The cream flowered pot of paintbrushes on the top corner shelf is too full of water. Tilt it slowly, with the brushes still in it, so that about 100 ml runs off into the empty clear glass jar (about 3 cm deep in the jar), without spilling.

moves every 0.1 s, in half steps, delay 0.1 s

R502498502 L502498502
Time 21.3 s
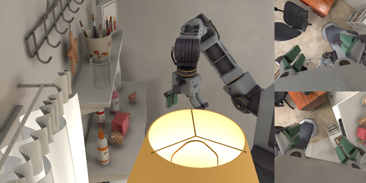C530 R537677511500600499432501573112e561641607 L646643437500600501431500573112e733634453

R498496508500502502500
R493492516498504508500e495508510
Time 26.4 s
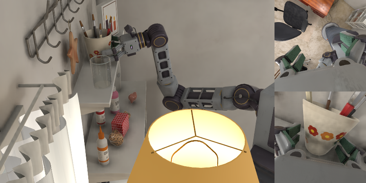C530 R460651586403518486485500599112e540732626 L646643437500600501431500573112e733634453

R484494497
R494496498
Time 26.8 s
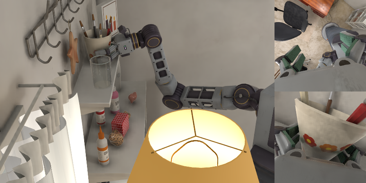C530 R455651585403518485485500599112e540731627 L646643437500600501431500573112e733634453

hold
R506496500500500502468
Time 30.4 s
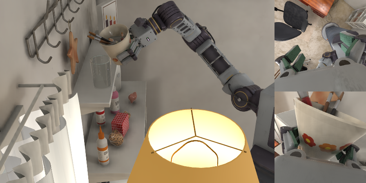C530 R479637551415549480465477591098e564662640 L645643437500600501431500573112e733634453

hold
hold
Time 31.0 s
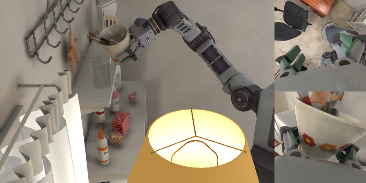C530 R479637551415549480465477591098e564662640 L646643437500600501431500573112e733634453

R508492502
hold
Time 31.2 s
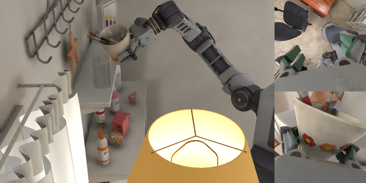C530 R479636551415549480465477591098e564662640 L646643437500600501431500573112e733634453

hold
hold
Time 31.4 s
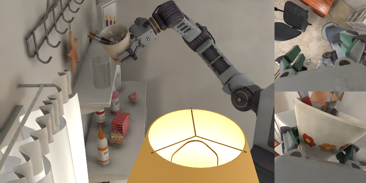C530 R479637552415549480465477591098e564662640 L646643437500600501431500573112e733634453

hold
hold
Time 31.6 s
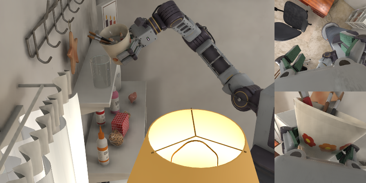C530 R479637552415549480465477591098e564662640 L646643437500600501431500573112e733634453

hold
hold
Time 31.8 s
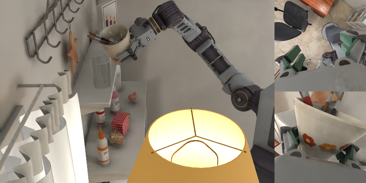C530 R479637552415549480465477591098e564662640 L646643437500600501431500573112e733634453

hold
hold
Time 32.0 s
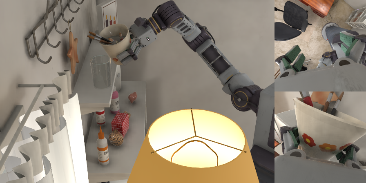C530 R479637552415549480465477591098e564662640 L646643437500600501431500573112e733634453

hold
hold
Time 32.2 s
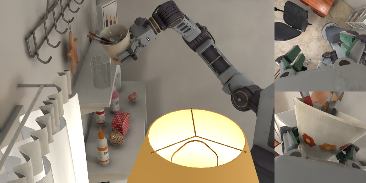C530 R479637552415549480465477591098e564662640 L646643437500600501431500573112e733634453

hold
hold
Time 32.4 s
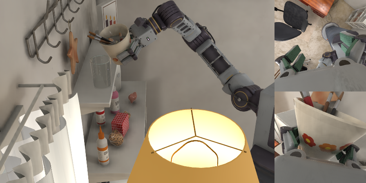C530 R479637552415549480465477591098e564662640 L646643437500600501431500573112e733634453

hold
hold
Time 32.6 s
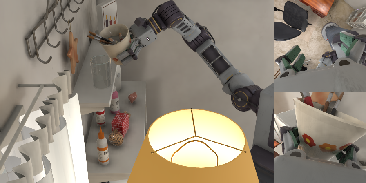C530 R479637552415549480465477591098e564662640 L646643437500600501431500573112e733634453

hold
hold
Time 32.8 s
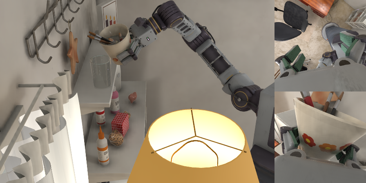C530 R479637552415549480465477591098e564662640 L646643437500600501431500573112e733634453

hold
hold
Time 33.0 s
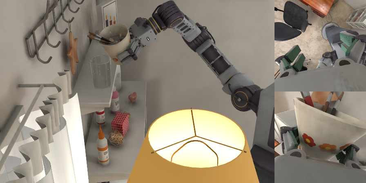C530 R479637552415549480465477591098e564662640 L646643437500600501431500573112e733634453

hold
hold
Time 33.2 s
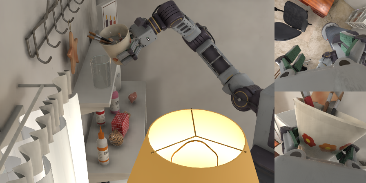C530 R479637552415549480465477591098e564662640 L646643437500600501431500573112e733634453

hold
hold
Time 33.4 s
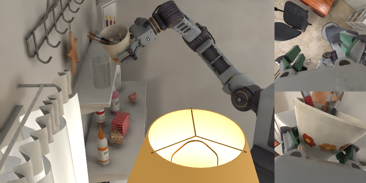C530 R479637552415549480465477591098e564662640 L646643437500600501431500573112e733634453

hold
hold
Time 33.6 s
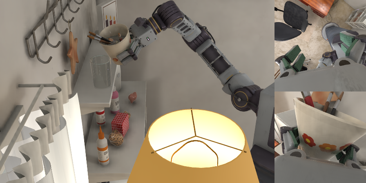C530 R479637552415549480465477591098e564662640 L646643437500600501431500573112e733634453

hold
hold
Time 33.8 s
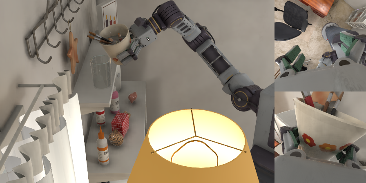C530 R479637552415549480465477591098e564662640 L646643437500600501431500573112e733634453

hold
hold
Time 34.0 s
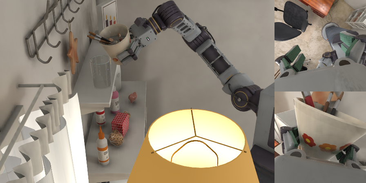C530 R479637552415549480465477591098e564662640 L646643437500600501431500573112e733634453

hold
hold
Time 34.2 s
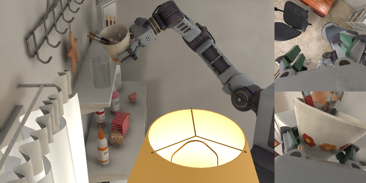C530 R479637552415549480465477591098e564662640 L646643437500600501431500573112e733634453

hold
hold
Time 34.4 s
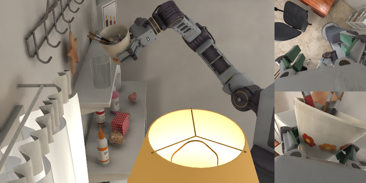C530 R479637552415549480465477591098e564662640 L646643437500600501431500573112e733634453

hold
hold
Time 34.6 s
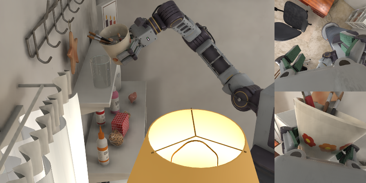C530 R479637552415549480465477591098e564662640 L646643437500600501431500573112e733634453

hold
hold
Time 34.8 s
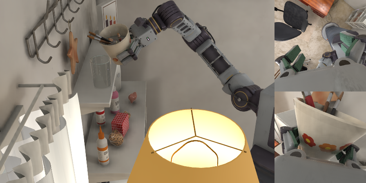C530 R479637552415549480465477591098e564662640 L646643437500600501431500573112e733634453

hold
hold
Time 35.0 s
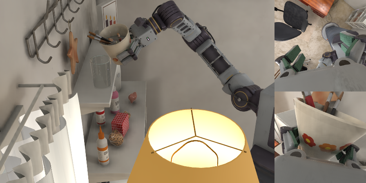C530 R479637552415549480465477591098e564662640 L646643437500600501431500573112e733634453

hold
hold
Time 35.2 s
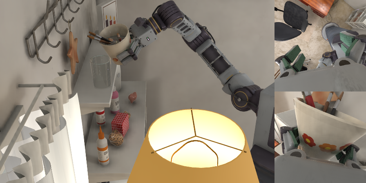C530 R479637552415549480465477591098e564662640 L646643437500600501431500573112e733634453

hold
hold
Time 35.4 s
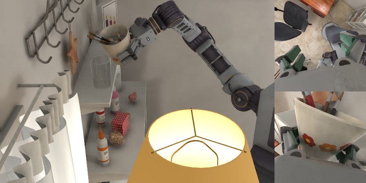C530 R479637552415549480465477591098e564662640 L646643437500600501431500573112e733634453

hold
hold
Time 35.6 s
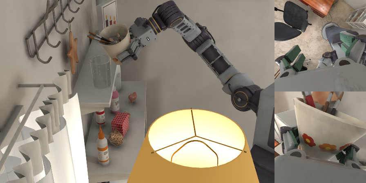C530 R479637552415549480465477591098e564662640 L646643437500600501431500573112e733634453

hold
hold
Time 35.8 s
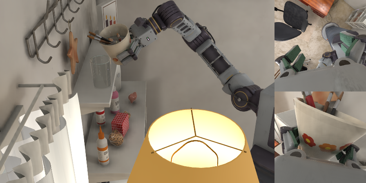C530 R479637552415549480465477591098e564662640 L646643437500600501431500573112e733634453

hold
hold
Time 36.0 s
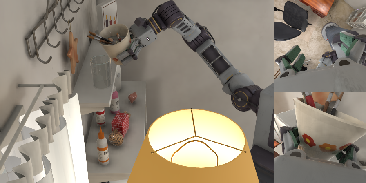C530 R479637552415549480465477591098e564662640 L646643437500600501431500573112e733634453

hold
hold
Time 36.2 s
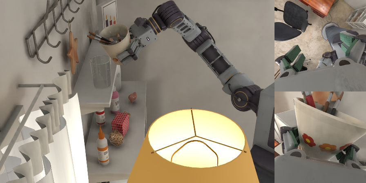C530 R479637552415549480465477591098e564662640 L646643437500600501431500573112e733634453

hold
R506494498502502500500
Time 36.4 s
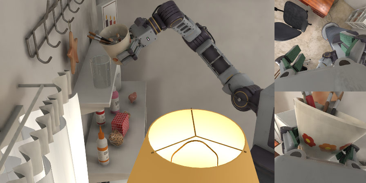C530 R479637552415549480465477591098e564662640 L646643437500600501431500573112e733634453

R504496494504502498500
R502496492506502496500
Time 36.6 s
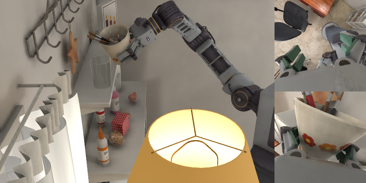C530 R479637551415549480465476591098e565662640 L646643437500600501431500573112e733634453

R502496492508500496500
R502494492508500496500
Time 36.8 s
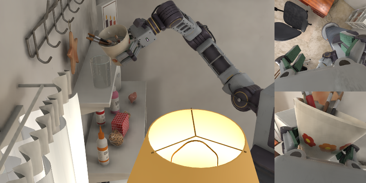C530 R478637550416552483466474590098e565658637 L646643437500600501431500573112e733634453

R502494494508500494500
R504492498508500494500
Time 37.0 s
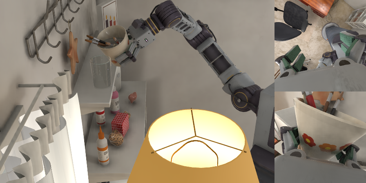C530 R478637549417554484465472589098e565656635 L646643437500600501431500573112e733634453

R504492498510500493500
R506492498510500493500
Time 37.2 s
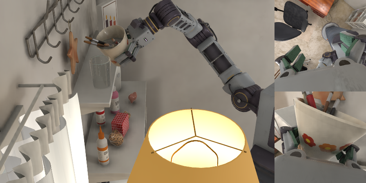C530 R478637549418556485464471589098e565655635 L646643437500600501431500573112e733634453

R506492498508500494500
R504492498508500496500
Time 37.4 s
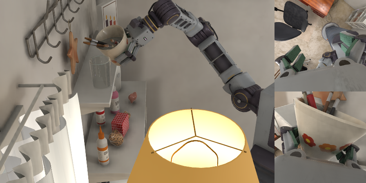C530 R478637549420559487463469588098e566653633 L646643437500600500431500573112e733634453

R504490500508500496500
R506492500506500496500
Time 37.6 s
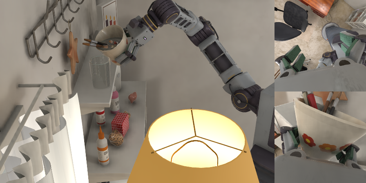C530 R478636549421560489463467587098e566652631 L646643437500600501431500573112e732634453

R506492500506500496500
R506492500506500498500
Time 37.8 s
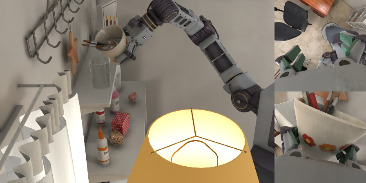C530 R478636549422562491462466586098e566650629 L646643437500600501431500573112e732634453

R504492500504500498500
R504492500504500498500
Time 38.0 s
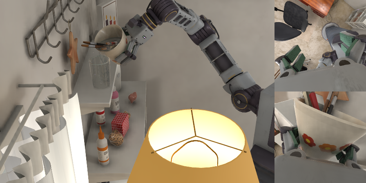C530 R478636549423563492462464585098e566649629 L646643437500600501431500573112e732634453

R504492500504500498500
R506492500504500498500
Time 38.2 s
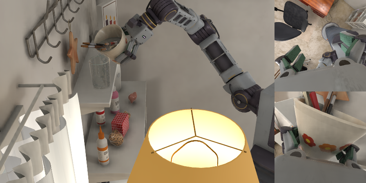C530 R478635549424564493461464585098e566648628 L646643437500600501431500573112e732634453

R506492500504500498500
R506492500504500498500
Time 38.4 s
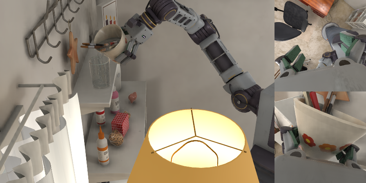C530 R478635549424565493461463584098e567648627 L646643437500600501431500573112e732634453

R506492500504500498500
R506492500504500498500
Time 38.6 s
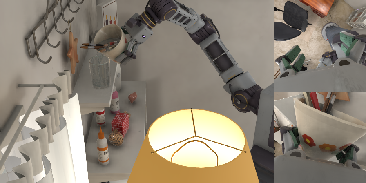C530 R478635549425566494460462584098e567647627 L646643437500600501431500573112e732634453

R506492500504500498500
R504492500504500498500
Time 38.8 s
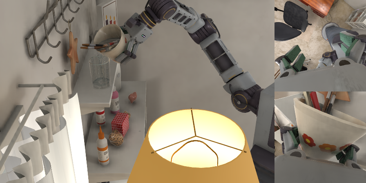C530 R478635549425566495460461583098e567647626 L646643437500600501431500573112e732634453

R504492500504500498500
R506492500504502498500
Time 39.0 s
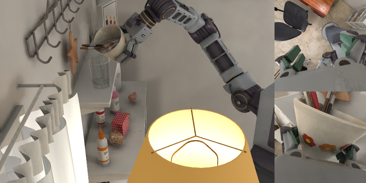C530 R478635549426567496459460582098e567646625 L646643437500600501431500573112e733634453

R506492500504502496500
hold
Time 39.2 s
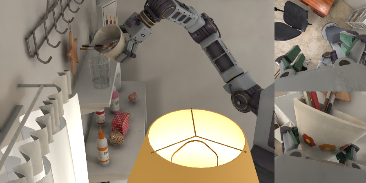C530 R478634549427568497460460582098e567645624 L646643437500600501431500573112e733634453

R504492500502500498500
R504492500504500498500
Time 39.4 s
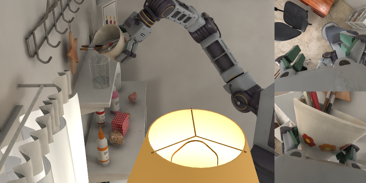C530 R478634549428569498459460582098e567645623 L646643437500600501431500573112e733634453

R506492500504500498500
R506492500504500498500
